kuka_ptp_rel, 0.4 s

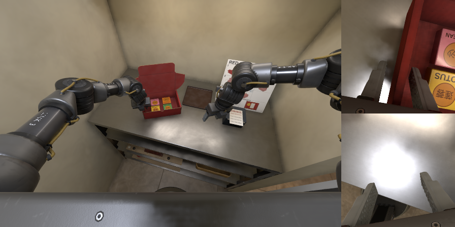R joints 90 34 -112 106 -60 -9 145, 508 -212 1013, 10 13 -99, 26 -96 -10, 64. L joints 72 12 -107 56 -51 -19 143, 670 182 892, 34 6 -94, 18 -98 0, 34. Torso joints 907. Base. Head 0 54. Camera 123 0 1592, 58 0 -81, 0 -100 0

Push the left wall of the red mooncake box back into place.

R: PTP_REL {A1 0.00, A2 -0.01, A3 0.00, A4 -0.05, A5 0.00, A6 0.03, A7 -0.04}
L: PTP_REL {A1 -0.04, A2 -0.10, A3 0.00, A4 -0.23, A5 0.01, A6 0.09, A7 -0.09}
L: GRIP(6.2)
